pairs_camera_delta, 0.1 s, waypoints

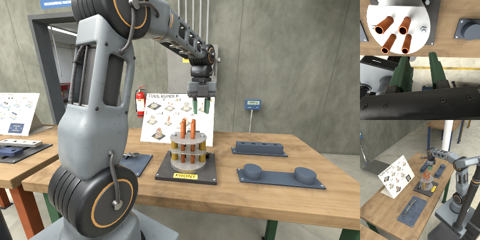R 78 -38 610, 2 96 28, 100 -3 5, 31. Base. Camera 392, -1 -96 -28

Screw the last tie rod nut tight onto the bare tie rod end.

position x=-6 y=-9 z=-12 rotation rx=-0.3 ry=+0.0 rz=+0.2 grip=+28 | base forward=+0 left=+0 turn_left=+0.0
